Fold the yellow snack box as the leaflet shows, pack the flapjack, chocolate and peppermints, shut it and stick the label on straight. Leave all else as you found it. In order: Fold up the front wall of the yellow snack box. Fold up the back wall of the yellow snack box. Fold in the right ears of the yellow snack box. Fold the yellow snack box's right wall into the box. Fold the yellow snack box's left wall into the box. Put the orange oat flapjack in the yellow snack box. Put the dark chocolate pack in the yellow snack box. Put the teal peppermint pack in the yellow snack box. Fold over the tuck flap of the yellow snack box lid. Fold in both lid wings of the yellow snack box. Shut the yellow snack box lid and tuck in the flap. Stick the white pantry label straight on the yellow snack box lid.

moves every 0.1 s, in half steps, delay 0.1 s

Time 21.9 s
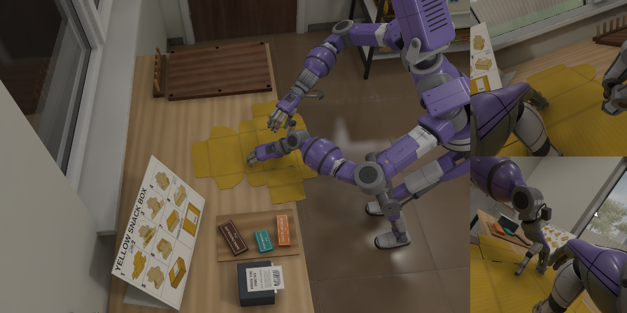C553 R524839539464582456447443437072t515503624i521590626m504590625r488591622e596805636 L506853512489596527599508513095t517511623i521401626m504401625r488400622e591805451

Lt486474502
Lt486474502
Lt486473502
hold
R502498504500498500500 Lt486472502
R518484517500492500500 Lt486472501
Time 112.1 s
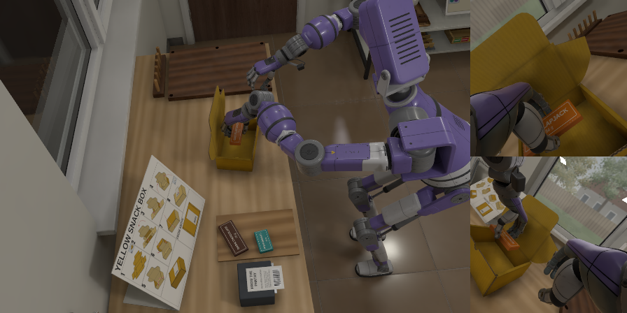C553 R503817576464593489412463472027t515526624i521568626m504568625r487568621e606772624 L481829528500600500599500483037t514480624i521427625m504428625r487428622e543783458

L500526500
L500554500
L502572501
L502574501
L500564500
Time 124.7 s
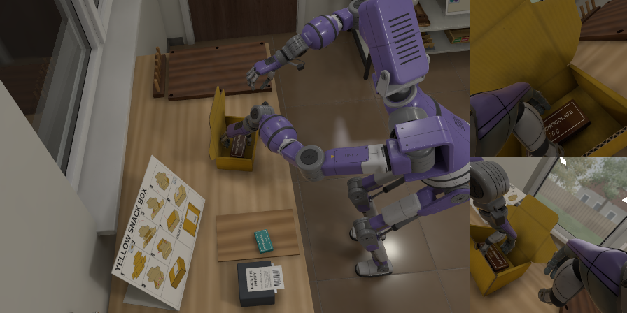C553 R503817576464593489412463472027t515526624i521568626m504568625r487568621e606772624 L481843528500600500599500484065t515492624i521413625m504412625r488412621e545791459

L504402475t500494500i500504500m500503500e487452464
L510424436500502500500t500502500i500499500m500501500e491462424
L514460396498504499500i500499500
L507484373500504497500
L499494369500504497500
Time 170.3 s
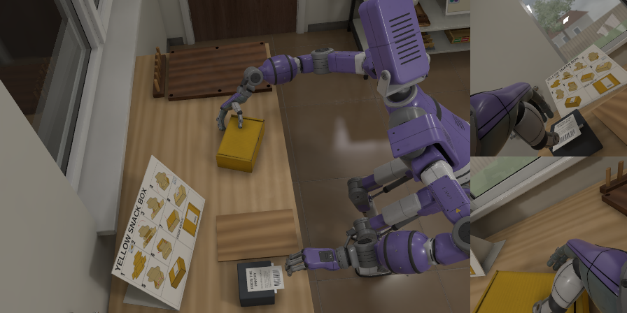C553 R474840544502556417407532520069t516505624i521589625m504589625r488590621e569805596 L527823385436577495577564506027t515474625i521433625m504432625r488431622e636760375

L497500500
hold
Rt496506500
R499500502t498508500i500496500m500497500r500496500 L498504499502500501500
R496476502t499511500i500490500m500492500r500491500 L502518497498500512500
R493448502502498501500t499513500i500487500m500488500r500487500 L505536497497498523500
R495436503508486506500t501511500i500487500m500488500r500488500 L507552498498500534500
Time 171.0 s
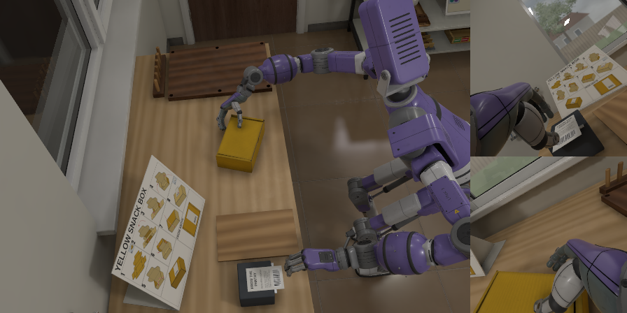C553 R473837544502556417407532520054t514513624i521582625m504584625r488583621e569803597 L527825385432573494572569506027t515474625i521433625m504432625r488431622e634763374

R499444507514474511500t501510500i500489500m500488500r500488500 L507560498496500540500
R504464508518468517500t501502500i500498500m500499500r500495500 L497556500496502537500
R507482508519464518500t501513497i500493499m500496499r500495500 L483544499498502529500
R508490509522464517500t500501500i500498500m500496500 L471526498499500517500
R508490509522462517500t499500500i500499500m500499500 L464512497
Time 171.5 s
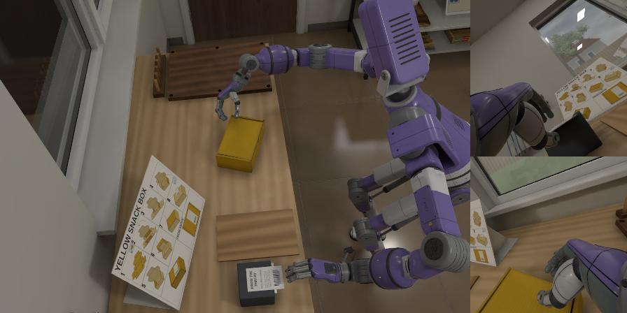C553 R475827547514569429402518498028t516528623i521569625m504572625r488570621e565798596 L525837384413548494548588504027t515474625i521433625m504432625r488431622e617777373

R511492509520464516500t501511498i500493499m500495499 L464504497500498503500
R511490509522462517500t500499501i500500501m500498500 L465502495500500503500
R511492509522462517500t500506499i500497500m500497500 L478502498499500502500
R509492507522462517500t499493502i500504501m500501501e488478496
R512492507522462517500i500502500
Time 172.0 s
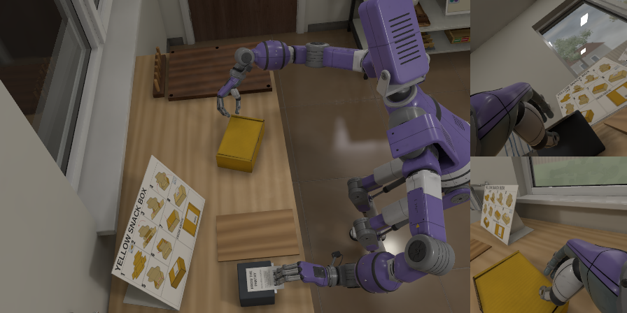C553 R478825550523584451406506467021t516531623i521566625m504568625r488569621e561794594 L517838384411546493546589503027t515474625i521433625m504432625r488431622e612780374

R511490509522464517500
R512492507520464516500t500498500
R512492507520462516500
R512492507521464519500
R514492508521464519500
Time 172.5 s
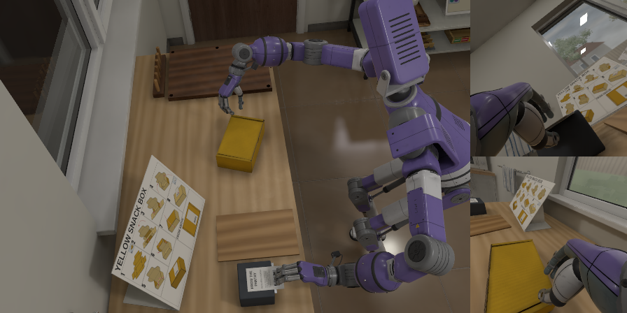C553 R481823553521595476422501438028t515525624i521568625m504569626r488569621e560790593 L517838384411546493546589503027t515474625i521433625m504432625r488431622e613780374

R514492508522464517500
R512492507520466513500
R511494506516472512500
R508496503513478510500
R505498504506488505500
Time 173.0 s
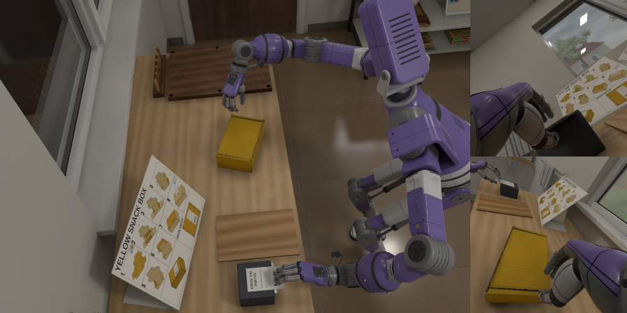C553 R484822555510599498443504418028t515525624i521568625m504569626r488569621e560788594 L517838384411546493546589503027t515474625i521433625m504432625r488431622e613780374

hold
R500500500
R498500499500500500500
hold
R500500500
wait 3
Lt500494500i500505500m500505500r500505500
hold
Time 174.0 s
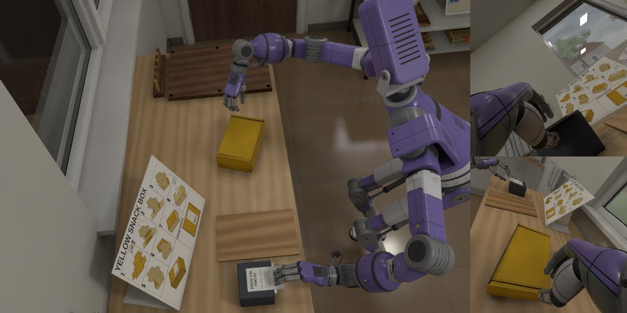C553 R484821556509600501446505416028t515525624i521568625m504569626r488569621e559788594 L517838384411546493546589503026t515474625i521433625m504432625r488432622e613780374

Lt500495500i500505500m500505500r500505500
Lt500495500i500505500m500505500r500505500
Lt500495500i500505500m500505500r500505500
Lt500495500i500505500m500505500r500505500
Lt500495500i500506500m500505500r500505500
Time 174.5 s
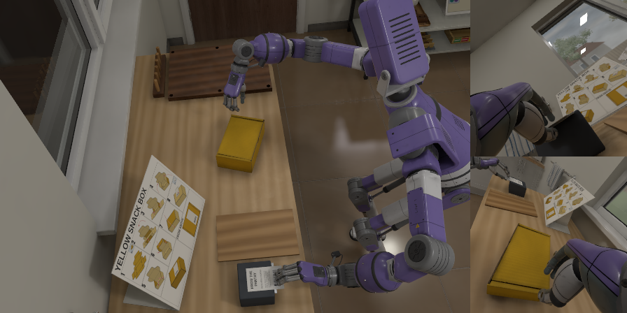C553 R484821556509600501446505416028t515525624i521568625m504569626r488569621e559788594 L517838384411546493546589503009t515465625i521441626m504441625r488440622e613780374

Lt500495500i500506500m500505500r500505500
L501500498t500495500i500506500m500505500r500505500
Lt500498499i499502499m500501500r500507500
L500502500t500493497i499504498m500501499
Lt500490496i499506497m500502498
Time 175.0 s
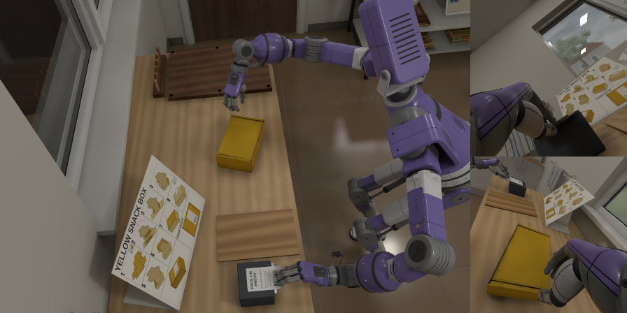C553 R484821556509600500446505416028t515525624i521568625m504569626r488569621e559788594 L517838384411545493545589503001t516462625i521447626m504446626r488449622e613780374

Lt501488496i500503498r500502499
Li500503498
Lt501490497i500503498r500502499
Li500503498
Li500503498
L503492500i499503498
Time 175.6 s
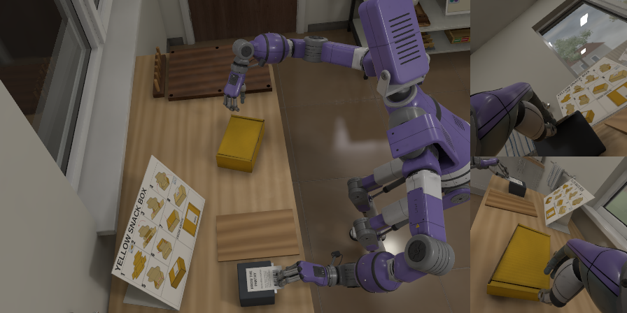C553 R484821556509600500446505416028t515525624i521568625m504569626r488569621e559788594 L517838384411545493545589503000t515461625i521448626m504447625r487449622e613780374

L504474498
L507450498
L512426497
L510414513502502501500
L499420540500504503500
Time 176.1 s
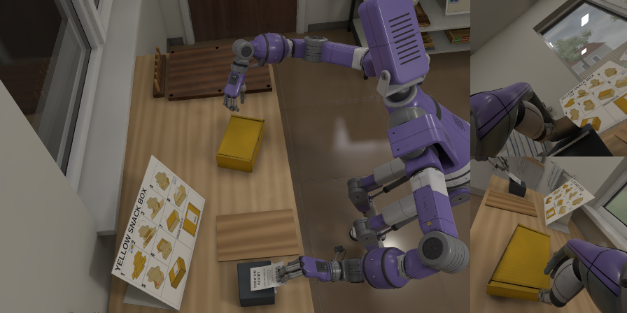C553 R484821556509600500446505416028t515525624i521568625m504569626r488569621e559788594 L519823384411546493545589504000t515460624i520449626m504446625r487451622e623772373

L487444571500506503500
L477474597500508503500
L473494608501510506500
L470500612501510506500
L470502612501508506500
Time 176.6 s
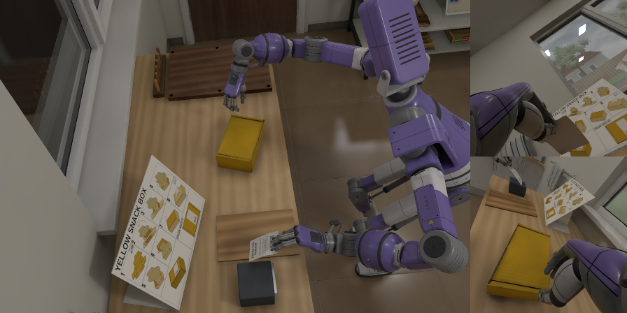C553 R484821556509600501446505416028t515525624i521568625m504569626r488569621e559788594 L513816409409542500542591501000t515460624i520449626m504446625r487451622e616775373

L470502614499508504500e424542511
L470500614500510503500e417540521
L470500612502510504500e416538525
L470502612502510504500
L470502612499510504500
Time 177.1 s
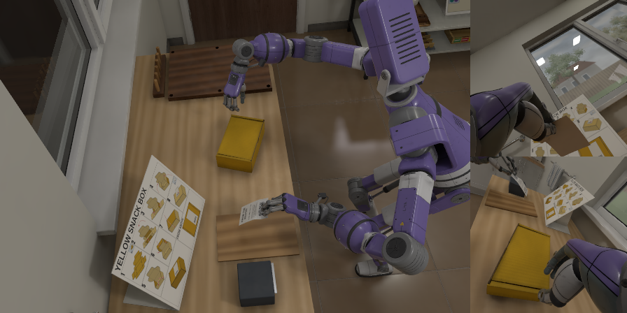C553 R484821556509600501446505416028t515525624i521568625m504569626r488569621e560788594 L505816441408539507539592498000t515460624i520449626m504446625r487451622e594787379

L471500610499510504500
L471500610500508503500t500493497i501501498m501502499r500501500e417538556
L471500610502508504500e419534563
L472500613501510506500e424534570
L470502614499510504500e430534575
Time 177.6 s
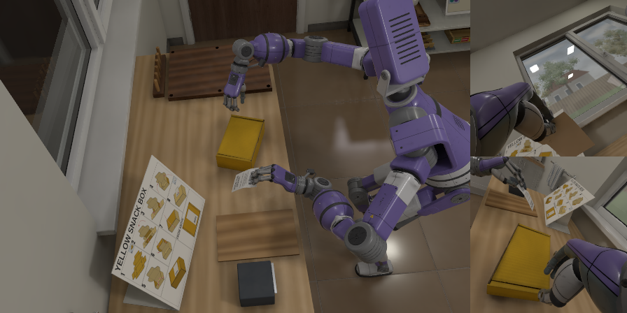C553 R484821556509600501446505416028t515525624i521568625m504569626r488569621e559788594 L498816471408535515535594495000t515458623i522447625m505446625r487452622e573797395

L470500612500508503500e437530580
L473500611500508503500t500496499i499505499e444526583
L476502611500510503500e450524585
L480504612501508506500e456524590
L489508614501506506500e464526597
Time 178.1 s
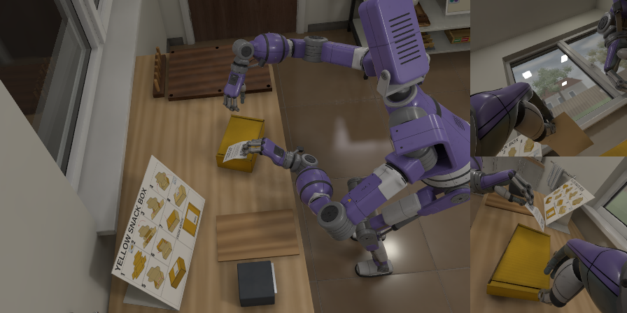C553 R484822556509600501446505416028t515525624i521568625m504569626r488569621e559788594 L491816502408531522531595493000t515459624i521447626m505447624r487452622e558805418

L502514614501504506500e474528600
L513518610501502506500e486532601
L515518596502502504500e493528592
L516514576502502504500e498520573
L511510547
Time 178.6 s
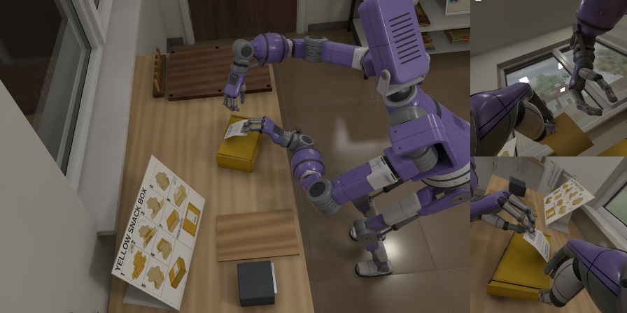C553 R484822556509600501446505416028t515525624i521568625m504569626r488569621e560788594 L493820529407527524526596493000t515459624i521447626m505447624r487452622e554812443

L505504519
L500500503500500500500
L500500500
hold
L500508500
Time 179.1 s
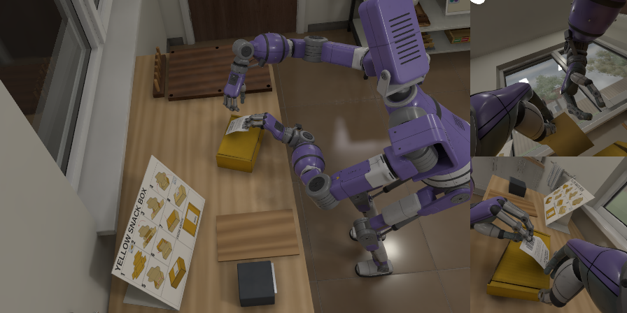C553 R484821556509600501446505416028t515525624i521568625m504569626r488569621e560788594 L494821531407526524525597494000t515459624i521447626m505447624r487452622e555813445

L501518498500500497500
L504526498499500494500
L507526498499500492500
L508526496496500489500
L511526496496500486500
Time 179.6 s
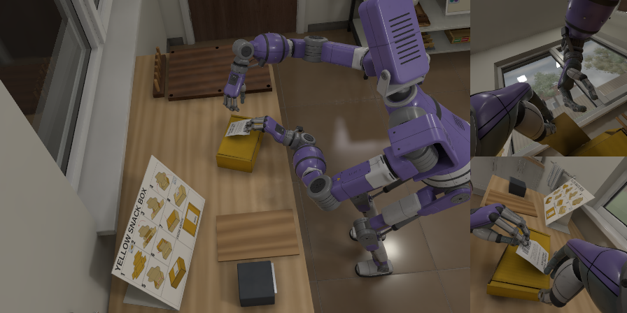C553 R484821556509600500446505416028t515525624i521568625m504569626r488569621e560788594 L495827531408532524531595492000t515459624i521447626m505447624r487452622e556815445

L511526496497500485500e501502493
L510526497497500485500
L507518498496500489500
hold
hold
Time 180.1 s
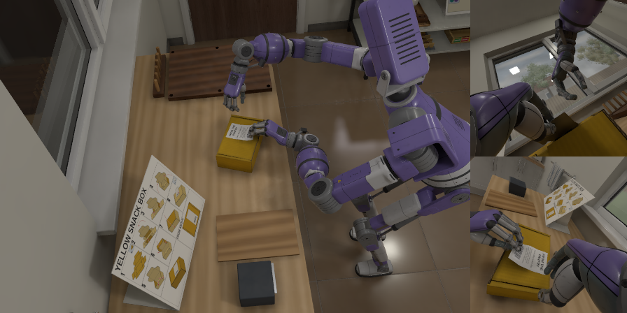C553 R484821556509600501446505416028t515525624i521568625m504569626r488569621e559788594 L497833530412542523541591489000t515459624i521447626m505447624r487452622e557816443

L500500500
hold
L500500500500496500500
L500500500501490498500
L500500500501490498500
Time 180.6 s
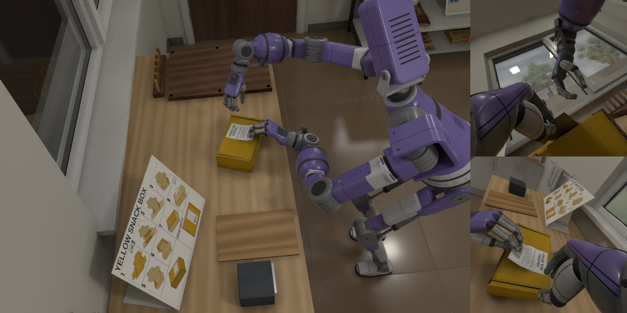C553 R484821556509600501446505416028t515525624i521568625m504569626r488569621e559788594 L497833530412542520541591491000t515459624i521447626m505447624r487452622e557817445

L502500501500494500500
hold
L500500500
hold
L497498500500500503500
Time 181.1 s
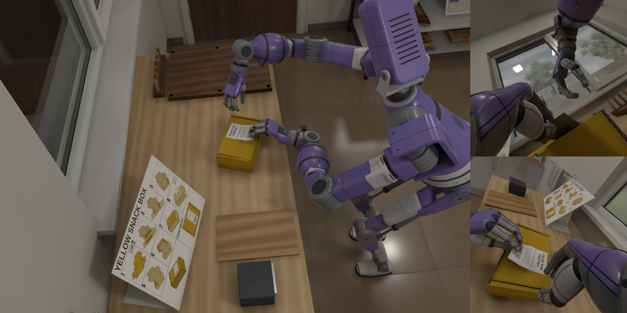C553 R484821556509600501446505416028t515525624i521568625m504569626r488569621e559788594 L497833530411542518542591492000t515459624i521448625m505446625r487452622e557817446

L496492502501500506500
L494486501501500508500
L494484501501500508500
L493484502501500508500t501495499m500503499
L493484502503500510500
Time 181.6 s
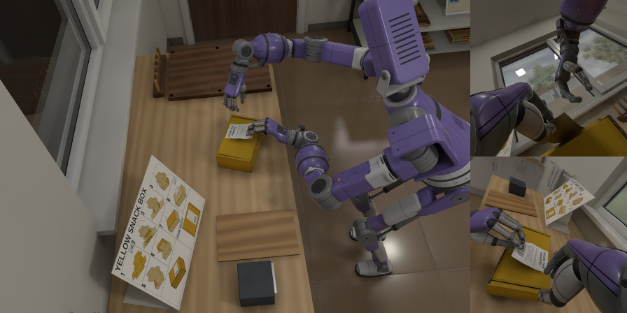C553 R484821556509600501446505416028t515525624i521568625m504569626r488569621e559788594 L496829530409536518535593493000t515459624i521448625m505447624r487452622e557817447

L494488501502500507500
Lt501494498r500501499
hold
hold
L506508499498500496500
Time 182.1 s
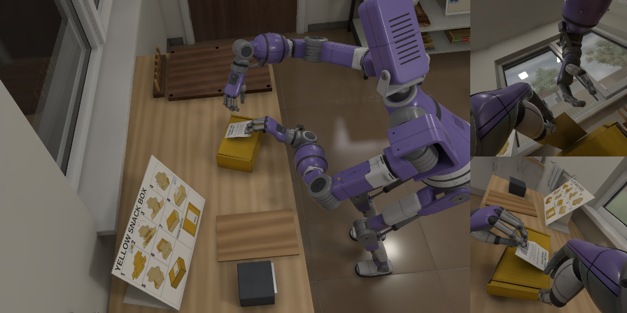C553 R484821556509600501446505416028t515525624i521568625m504569626r488569621e559788594 L495827530407533518533594494000t515459624i521447626m505447625r487453621e557816447

L511518499497498490500e501500498
L510524497498498486500
L507522498498500486500
L504514498
hold
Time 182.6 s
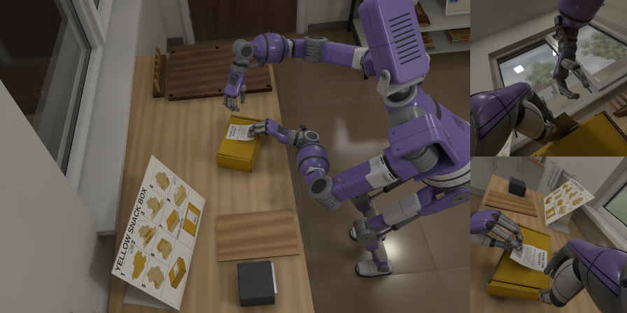C553 R484821556509600501446505416028t515525624i521568625m504569626r488569621e559788594 L497833530411542517541591492000t516459624i521447626m505447625r487453621e557817446

L500502500
hold
R499502494
R496508476
R492518453
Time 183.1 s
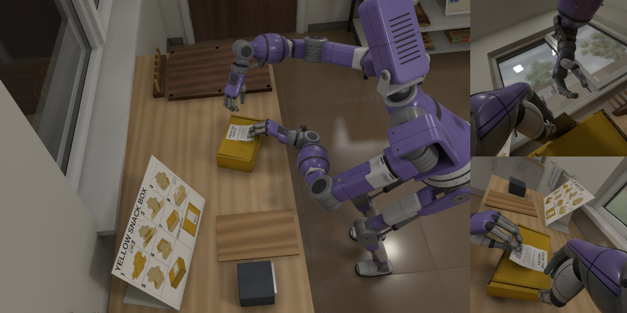C553 R483822554509600500446505416028t515525624i521568625m504569626r488569621e559788593 L497833530411542517541591492000t516459624i521447626m505447625r487453621e558817446

R488526429
R487532420e479510463
R490538436
R491540460
R497540482
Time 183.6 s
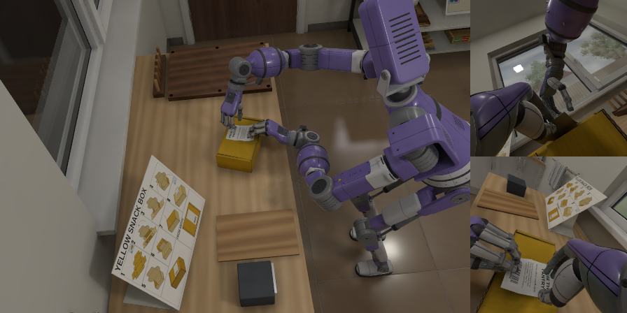C553 R480831537509600501446505416028t515525624i521568625m504569626r488569621e554792585 L497833530411542517541591492000t516459624i521447626m505447625r487453621e558817446

R499532494
R500524500
R500520500
R502518501
hold
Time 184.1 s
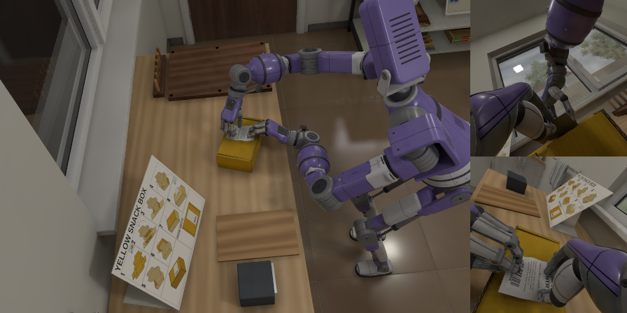C553 R480835536508600500446504416027t515525624i521568625m504566624r488569621e555794584 L497833530411542517541591492000t516459624i521448626m505447625r487453621e558817446

hold
Rm500503502 L500498500t500497499i500502499m500501499
Ri500501500m500504502 L499496502t500499500i500499500m500501500
Rm500504503 L499494502t500501500m500499500r500499500
Rt500501500i500502501m500505503 L500494500t500502500i500498500m500498500r500498500
